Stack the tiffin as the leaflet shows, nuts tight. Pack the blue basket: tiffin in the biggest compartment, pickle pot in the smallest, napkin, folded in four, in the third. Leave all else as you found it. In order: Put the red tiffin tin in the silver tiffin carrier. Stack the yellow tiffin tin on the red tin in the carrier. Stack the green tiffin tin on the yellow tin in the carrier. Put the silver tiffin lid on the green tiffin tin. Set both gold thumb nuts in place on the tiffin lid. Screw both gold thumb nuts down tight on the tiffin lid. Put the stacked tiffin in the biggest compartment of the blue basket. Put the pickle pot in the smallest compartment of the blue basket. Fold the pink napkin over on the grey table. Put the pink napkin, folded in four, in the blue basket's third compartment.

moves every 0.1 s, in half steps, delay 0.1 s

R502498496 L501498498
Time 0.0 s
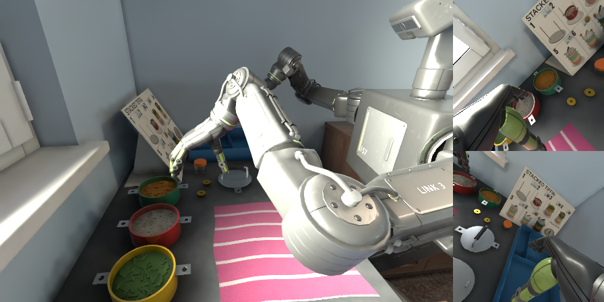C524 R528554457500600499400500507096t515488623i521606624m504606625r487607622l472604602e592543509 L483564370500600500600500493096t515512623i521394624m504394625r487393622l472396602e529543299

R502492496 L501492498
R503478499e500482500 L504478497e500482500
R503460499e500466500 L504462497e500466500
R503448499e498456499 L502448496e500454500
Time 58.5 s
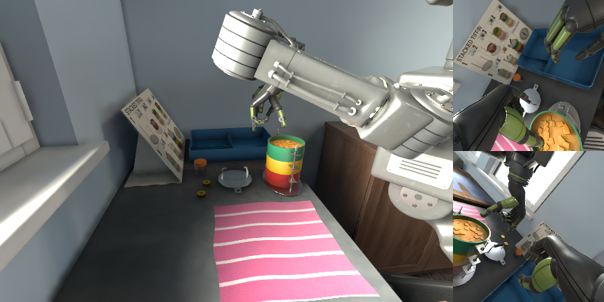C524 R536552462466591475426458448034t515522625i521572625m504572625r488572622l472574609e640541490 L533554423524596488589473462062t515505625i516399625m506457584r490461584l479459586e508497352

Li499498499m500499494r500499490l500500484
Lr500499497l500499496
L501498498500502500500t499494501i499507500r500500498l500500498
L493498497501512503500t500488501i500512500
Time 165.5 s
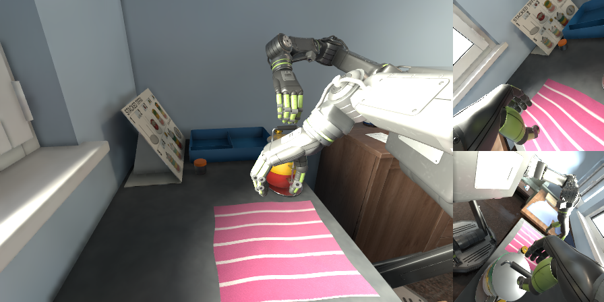C524 R548545417500600500514500401042t516518625i521575625m504575625r487575621l472577609e599500487 L526564350500600500597500474041t515482624i521425625m504425625r487425621l472423609e558510266

R502524501t499506500i500495500m500496501r500495500l500496500
R503548504500502500500t500506500
R503552504t500506500i500495500m500495500r500495500l500496500e501518507
R502542501t500505500i500495500m500494500r500495500l500496500e498512504
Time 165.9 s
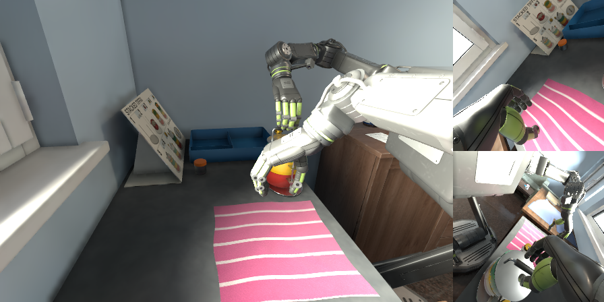C524 R548552417500600500513500401032t515524625i521570625m504572626r487571621l472574609e599503488 L526564349500600500597500474041t515482624i521425625m504425625r487425621l472423609e558510266

R503524499t500505500i500495500m500494500r500495500l500495500e499506502
Rt500505500i500495500m500495500r500495500l500495500
Rt500505500i500495500m500494500r500495500l500495500
Rt500505500i500495500m500494500r500495500l500494500 L502498501
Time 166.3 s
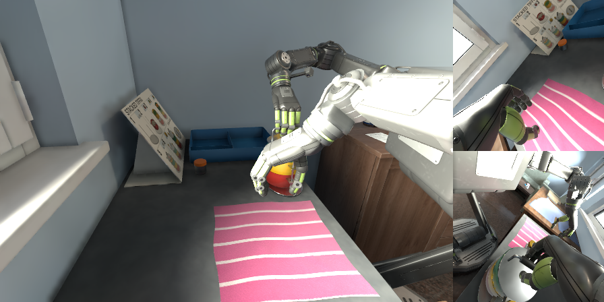C524 R548557417500600500513500401020t515530625i521564625m504565626r487565622l472568610e598504489 L526564349500600500597500474041t515482624i521425625m504425625r487425621l472423609e558510266

Rt500505500i500495500m500494500r500495500l500494500
Rt500505500i500495500m500494500r500495500l500494500
Rt500505500i500494500m500494500r500495500l500494500
Rt500506500i500494500m500494500r500495500l500494500
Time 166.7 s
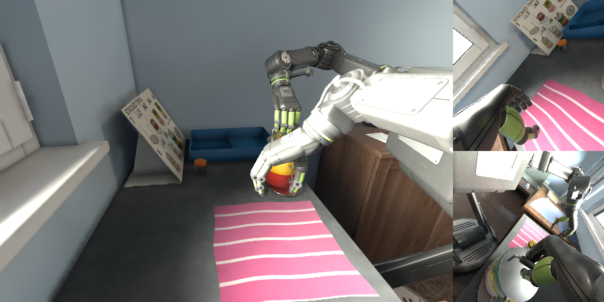C524 R548557417500600500513500401007t515536625i521558626m504557626r487559622l472561610e598504489 L526564350500600500597500474041t515482624i521425625m504425625r487425621l472423609e558510267

Rt500506500i500494500m500494500r500495500l501494500
Rt500505498i500497499m500498499r500493500l501494500
Rt502518492i499491495m500496497r500493500l501497499
Rt504531484i499483492m501493496l501496499
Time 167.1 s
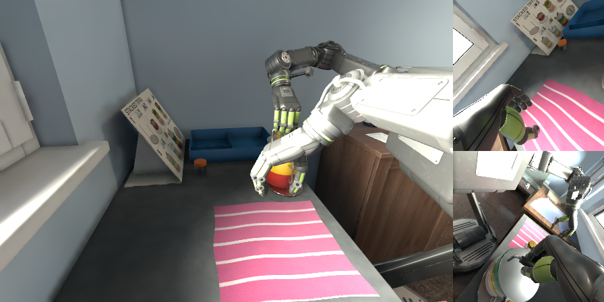C524 R548557417500600500513500401000t515539625i521553626m504551625r487552622l471555610e598504489 L526564350500600500597500474041t515482624i521425625m504425625r487425621l472423609e558510267

Rt506540476i498480490m501491495r501493497l502495498
Rt505537478r502493496
Rr502494497
Rt504535479i496480490l503495498
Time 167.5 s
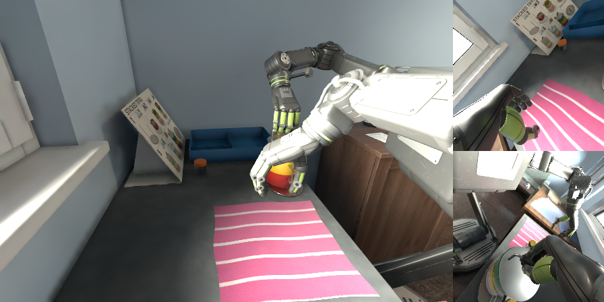C524 R548557418500600500513500401000t516544623i523551624m505546622r488548621l471555610e598504489 L526564350500600500597500474041t515482624i521425625m504425625r487425621l472423609e558510267

Rr501496498
Ri497479489
R499490497
R499488497l504496498
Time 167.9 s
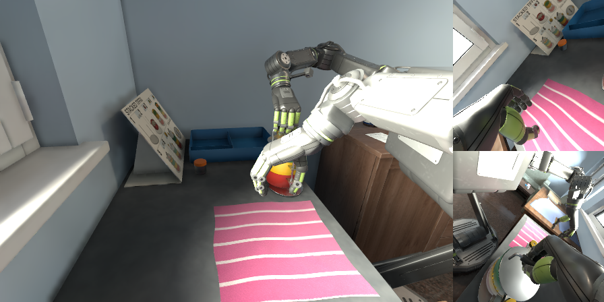C524 R548557417501600500513500401000t516544623i521552625m505546622r488548621l471554609e598504489 L526564350500600500597500474041t515482624i521425625m504425625r487425621l472423609e558510267

R499488497
hold
Rl504498499
Rt505534480
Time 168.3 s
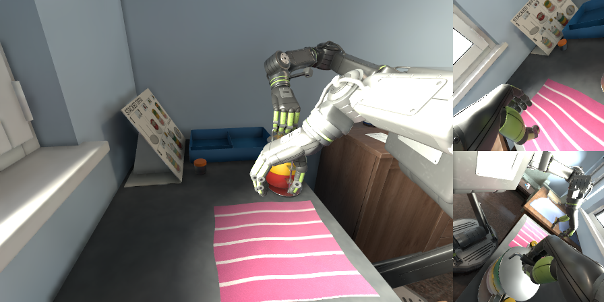C524 R547557417501600500513500401000t516544623i521553625m505547622r488548621l471554609e598504489 L526564350500600500597500474041t515482624i521425625m504425625r487425621l472423609e558510266

R503486499499500502500
R504478497l504498499e502486501 L501486498e500484500
R504460497e502470501 L503470499e500466500
R501444498t505535478i498479489l501499499e500456500 L503454499e500456500
R503426499e503448499 L503448499e500454500
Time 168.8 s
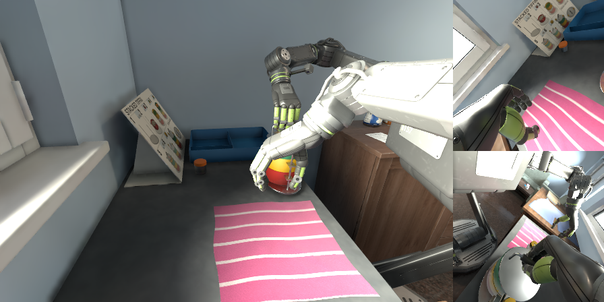C524 R547553417500600500513500401000t516545623i521553625m505547622r488548621l472554609e598501489 L526560350500600500597500474041t515482624i521425625m504425625r487425621l472423609e558506266

R503424499e504446497 L503444499e502452501
R502440496l502499500e501454498 L503454499e500460500
R503454499e498460499 L504462497e497464501
R503460499e499460502 L501470498e497464501
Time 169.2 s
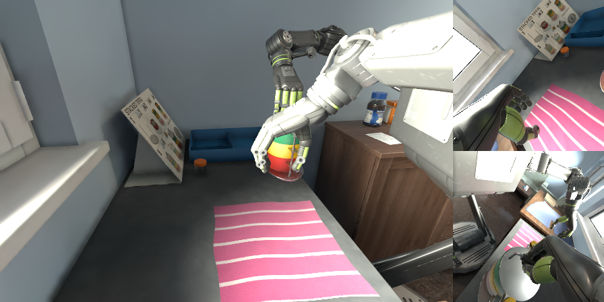C524 R548541417500600500513500401000t516545622i522553625m505547622r488548621l471555609e598491489 L526549350500600500597500474041t515482624i521425625m504425625r487425621l472423609e558497266

R503472499l502498499e501478503 L503484499
Re498494499
hold
R502484496499500502500
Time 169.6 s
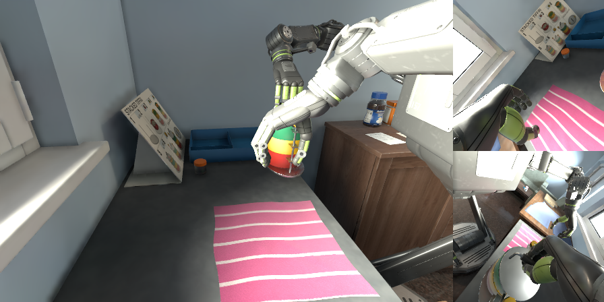C524 R547539417501600500513500401000t516545622i522553625m505547622r488548621l471555609e598487489 L526547350500600500597500474041t515482624i521425625m504425625r487425621l472423609e558492267

hold
hold
R503488499 L501496498
hold
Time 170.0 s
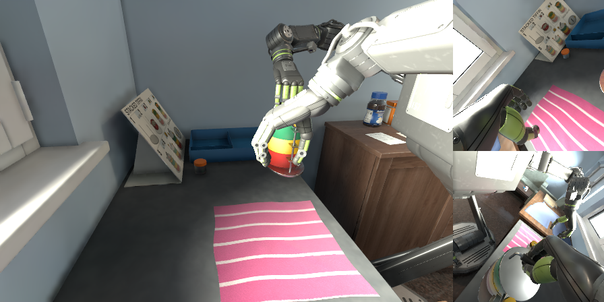C524 R547538417500600500513500401000t516545622i522553625m505547622r488548621l471555609e598487489 L526547350500600500597500474041t515482624i521425625m504425625r487425621l472423609e558492266

R500488509
R497486525
R491484542
R488484558e514504509
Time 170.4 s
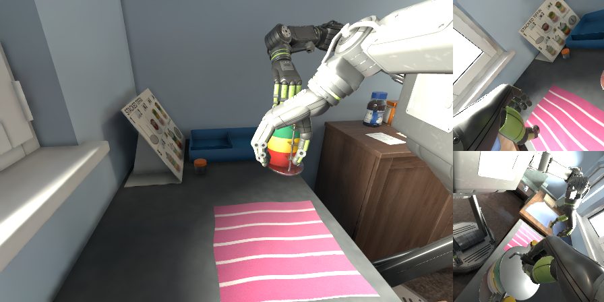C524 R547538421500600500513500401000t516545622i522553625m505547622r488548621l471555609e599487490 L526546350500600500597500474041t515482624i521425625m504425625r487425621l472423609e558492266

R484484572e517504510
R481482584e515510511
R480484590500498500500e509512509
R480486590e505506504
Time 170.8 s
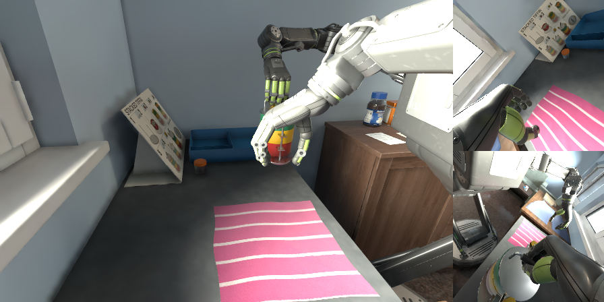C524 R542537437500600500513499401000t516545622i522553625m505547622r488548621l471555609e603490492 L526546350500600500597500474041t515482624i521425625m504425625r487425621l472423609e558492266

R480486590502498501500t505534479e502502501
R478484589e495502497
R479486587502498501500e487504494
R479486587e480502491
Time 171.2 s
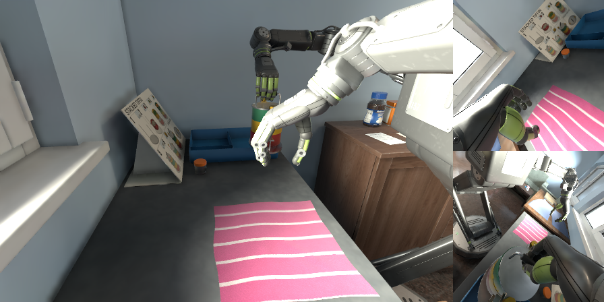C524 R537537458500600500514500401000t516545622i522553625m505547622r488548621l471555609e604492493 L526546350500600500597500474041t515482624i521425625m504425625r487425621l472423609e558492266

R480488581e475502488
R483486574502498501500e469504486
R486486564e466502482
R487486556e465500479
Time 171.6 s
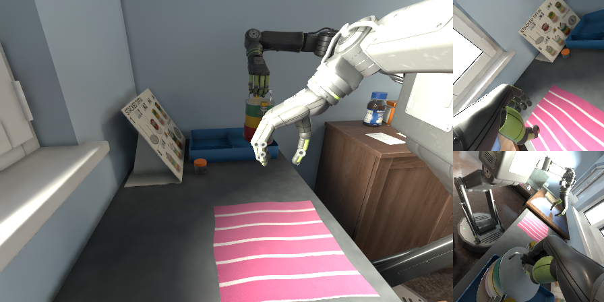C524 R533537476500600500515499401000t516545622i522553625m505547622r488548621l471555609e600493492 L526546350500600500597500474041t515482624i521425625m504425625r487425621l472423609e558492266

R490486546e464500479
R492486536e464502479
R494486528e468502478
R496486518e474500481
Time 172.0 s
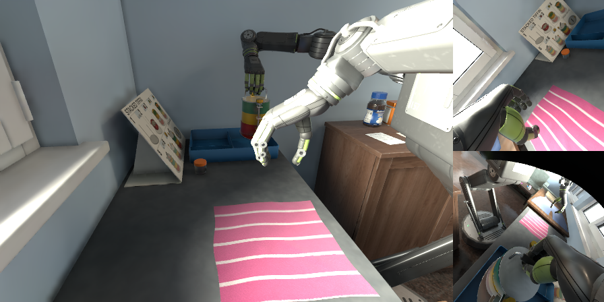C524 R530537486500600500515499401000t516545622i522553625m505547622r488548621l471555609e594494488 L526546350500600500597500474041t515482624i521425625m504425625r487425621l472423609e558492266

R499486511e478500485
Re485498491
Ri497478489
hold
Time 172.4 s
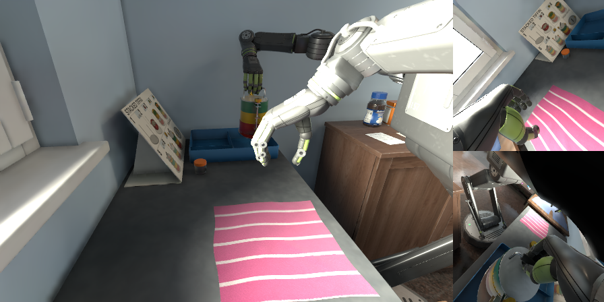C524 R529537489500600500515500401000t516545622i522553625m505547622r488548621l471555609e590495486 L526546350500600500597500474041t515482624i521425625m504425625r487425621l472423609e558492266

Ri497478489
Rt504534479
hold
Rr501495497
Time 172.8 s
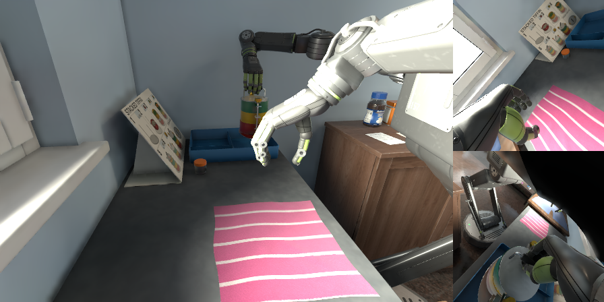C524 R529537489500600500515500401000t516545622i522553625m505547622r488548621l471555609e590494486 L526546350500600500597500474041t515482624i521425625m504425625r487425621l472423609e558492266

hold
hold
Rr500496498
hold
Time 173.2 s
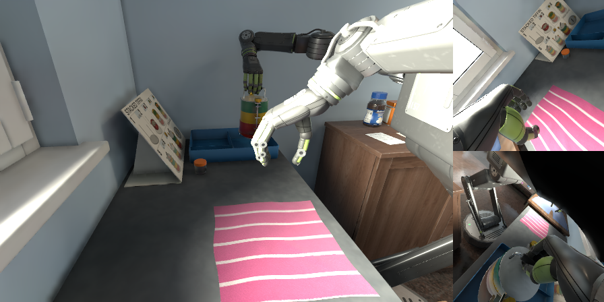C524 R529537489500600500515500401000t516545622i522553625m505547622r488548621l471555609e590494486 L526546350500600500597500474041t515482624i521425625m504425625r487425621l472423609e558492266

R505488494
R508488493
R507488494
hold
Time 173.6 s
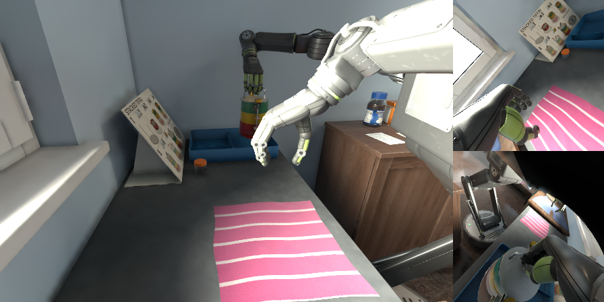C524 R530538489500600500515500401000t516545622i522553625m505547622r488548621l471555609e591494486 L526546350500600500597500474041t515482624i521425625m504425625r487425621l472423609e558492266

hold
hold
hold
hold
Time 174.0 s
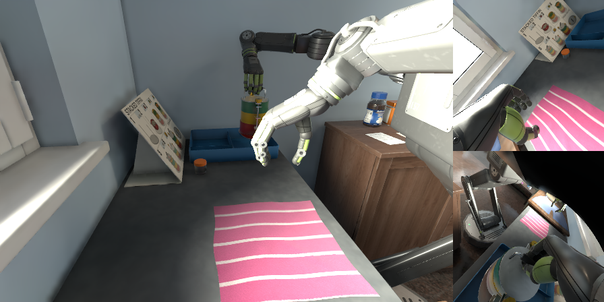C524 R530538489500600500515500401000t516545622i522553625m505547622r488548621l471555609e591495487 L526546350500600500597500474041t515482624i521425625m504425625r487425621l472423609e558492266

hold
hold
hold
hold
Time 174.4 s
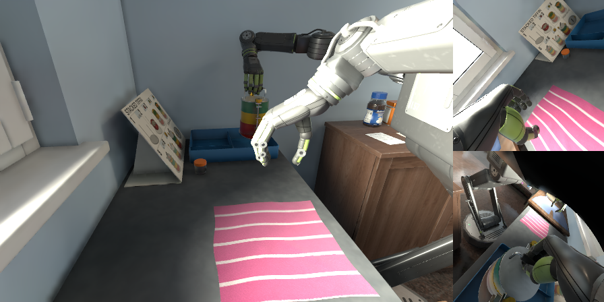C524 R530538489500600500515500401000t516545622i522553625m505547622r488548621l471555609e591495487 L526546350500600500597500474041t515482624i521425625m504425625r487425621l472423609e558492266

hold
hold
hold
R502488496500498500500
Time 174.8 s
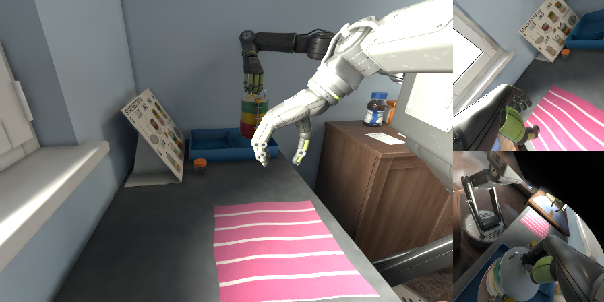C524 R530538489500600500515500401000t516545622i522553625m505547622r488548621l471555609e591495487 L526546350500600500597500474041t515482624i521425625m504425625r487425621l472423609e558492266

R496498505499496502500r501495498
R490514513499496502500
R492532512
R498540504
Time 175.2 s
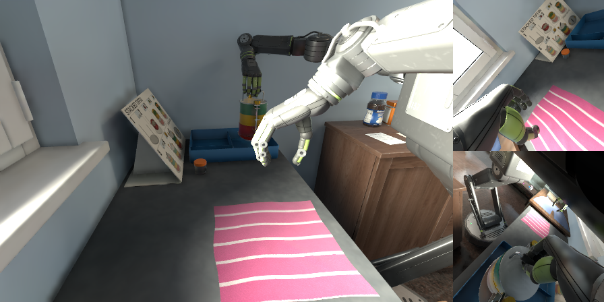C524 R528542491500600499517499402000t516545622i522553625m505547622r488548621l471555609e587497484 L526546350500600500597500474041t515482624i521425625m504425625r487425621l472423609e558492266

R503538499i497477489
R504530495
R504520495
R504512495e493506497
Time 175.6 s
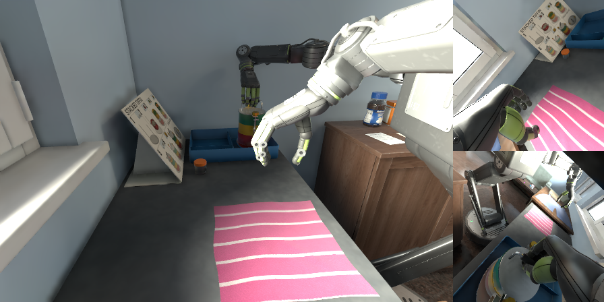C524 R528552492500600499518499402000t516545622i522554625m505547622r488548621l471555609e586502484 L526546350500600500597500474041t515482624i521425625m504425625r487425621l472423609e558492266

R504508495i498476488e495504497
R504506495r501495497e496506498
R504504497e493508497
R504502495e495506497
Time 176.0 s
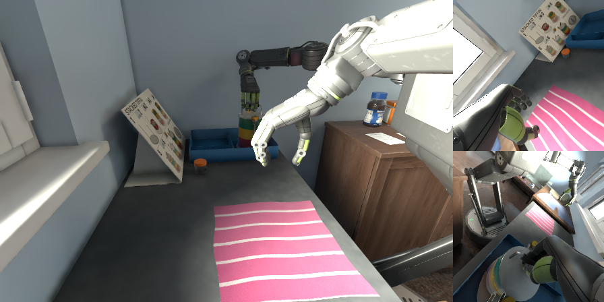C524 R528556492500600499517499402000t516545622i520554625m505546622r488547621l471554609e586504484 L526546350500600500597500474041t515482624i521425625m504425625r487425621l472423609e558492266

R504502495502498501500e496506498
Rr501496498e496504498
Rt504533480
Rr501497499l501499500
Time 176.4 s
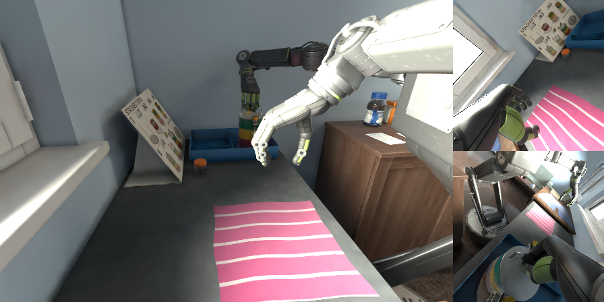C524 R528557492499600500518500402000t516546622i520554625m505546622r488547620l471554609e586505484 L526546350500600500597500474041t515482624i521425625m504425625r487425621l472423609e558492266

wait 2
R502488496l502498500
hold
R502490496499500502500
Rl501498499
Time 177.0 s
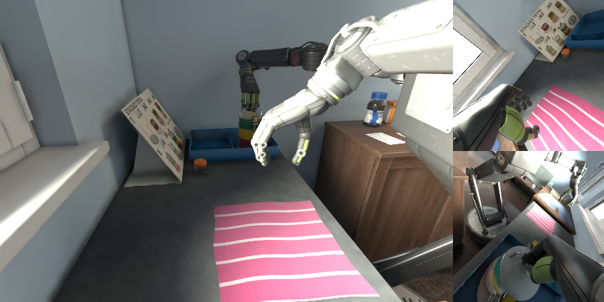C524 R527557492500600500518500402000t516546622i520554625m505546622r488547621l471554609e586504484 L526546350500600500597500474041t515482624i521425625m504425625r487425621l472423609e558492266

R504486495
hold
hold
Rt504532480i499477488
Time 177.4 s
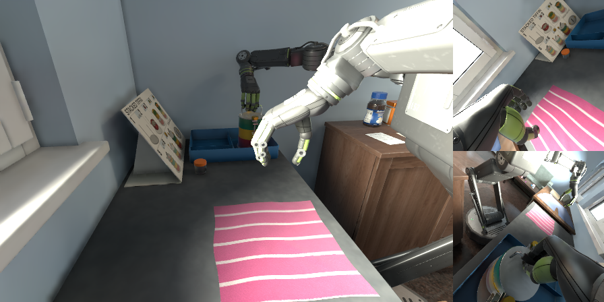C524 R528557492500600500518500402000t516546622i520554625m505546622r488547621l470553609e586504484 L526546350500600500597500474041t515482624i521425625m504425625r487425621l472423609e558492266

Rt504531480m499496498
R504500497500500500500t501516491i500489495m499498499r500498499l501499500 L503510493t500505500i500495500m500495500r500494500l501495500
R504506497t499498499i500502501m500501500r500499500l499500500 L503530484
R504508497t499495500i500505501m500503501r500502500l499502500 L502550477500498500500l500496500
Rt499493500i500507501m500505501r500505500l500504500 L501562474
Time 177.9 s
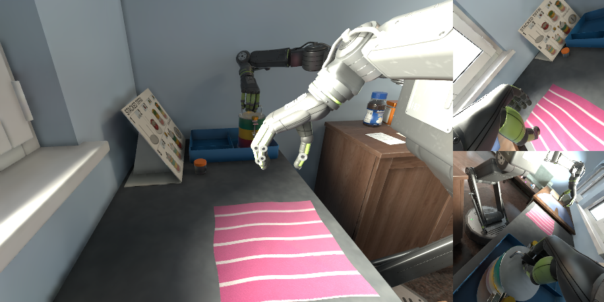C524 R528557491499600499518499402000t516545621i521554625m504546622r488546621l470553609e586505484 L527549349500600500597500474048t515485624i521421625m504421625r487420621l473419609e559494265

Rt499487501i499511500m499513502r500517501l501513500 L501558478
R503498499t498474502i500520500m500525503r500527501l501523500 L501544483502498501500
R504482497t499468502i500525500m501530503r500530501l502526501 L501526487
R504456497i500520500l501519500 L503510495
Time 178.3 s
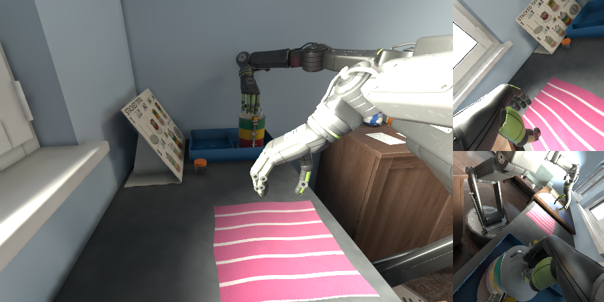C524 R527558491500600499518500402018t515531623i521568626m503560624r488563622l470567609e586505484 L526561344500600500597500475051t515486624i521420625m504420625r487419621l472418609e560501262

R489436481501512503500m500515500r500513500l502511499
R466430455502530505500r500507499l501506499
R446436431501546507500t501499500e522460510
R432450415500554509500m500502500
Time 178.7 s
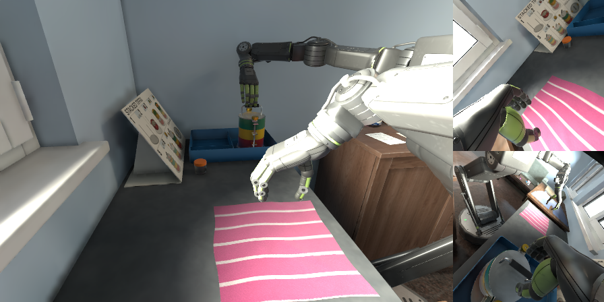C524 R524547487498600500508501400064t514507624i521587626m504585626r488586622l472588609e588500485 L527563344500600500597500476051t515486624i521420625m504420625r487419621l472418609e560502262

R428466409502560510500t501501501i500499500
R425478405503562512500
R425490405503562512500e499474493
R423500404504562511500i500500499e484468477
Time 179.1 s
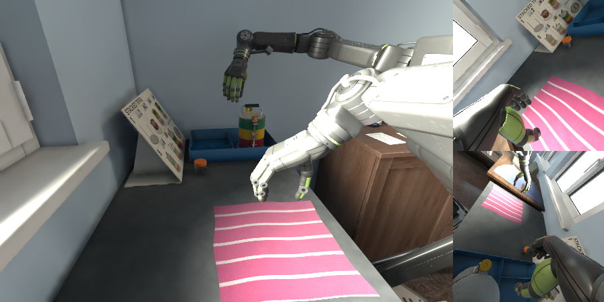C524 R508539469492600504466502406065t515507624i521587626m504587626r488587621l472589609e591494486 L526563344500600500597500476051t515486624i521420625m504420625r487419621l472418609e560502262

R424520407506560511500e471470467
R430546414507556510500e459474454
R438572425507550508500e452486447
R449590439507542508500e448516451
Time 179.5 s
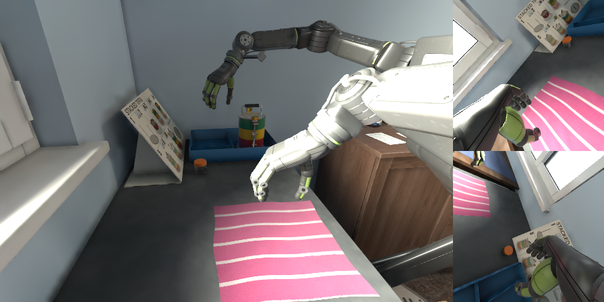C524 R492543450490599512429501429064t515508625i521587625m504587626r488587621l472589609e585487479 L526563343500600500597500476051t515486624i521420625m504420625r487419621l472418609e560502262

R457604447506534507500e449538454
R461606451505532504500e448554451
R463600456505530504500e447556444
R467590462505524504500e456562448
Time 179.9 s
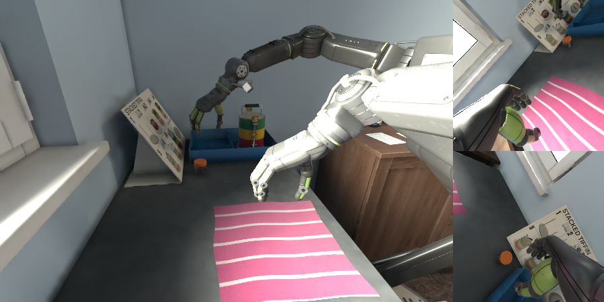C524 R482564438491598519412501452064t515508625i521587625m504587626r488587621l472589609e574493469 L526563343500600500597500476051t515486624i521420625m504420625r487419621l472418609e560502262

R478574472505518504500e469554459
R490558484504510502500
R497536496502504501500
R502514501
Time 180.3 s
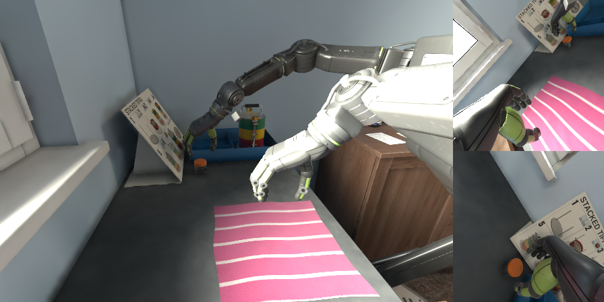C524 R476580431492597522406501465064t515508625i521587625m504587626r488587621l472589609e567504460 L526563343500600500597500476051t515486624i521420625m504420625r487419621l472418609e560502262

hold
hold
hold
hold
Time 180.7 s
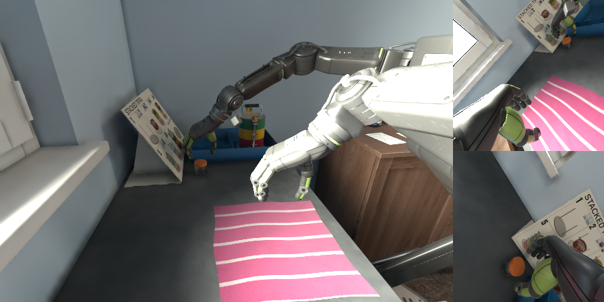C524 R476582431492597523406501465064t515508625i521587625m504587626r488587621l472589609e567505459 L526563343500600500597500476051t515486624i521420625m504420625r487419621l472418609e560502262

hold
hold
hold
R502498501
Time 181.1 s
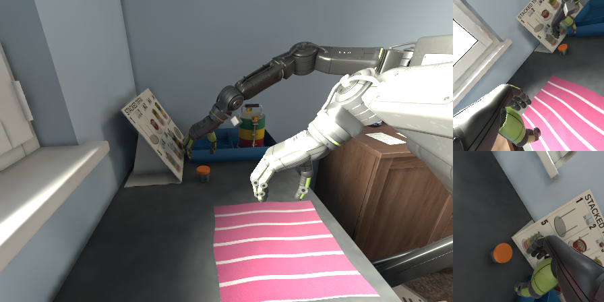C524 R476582431492597523406501465064t515508625i521587625m504587626r488587621l472589609e567505459 L526563343500600500597500476051t515486624i521420625m504420625r487419621l472418609e560502262

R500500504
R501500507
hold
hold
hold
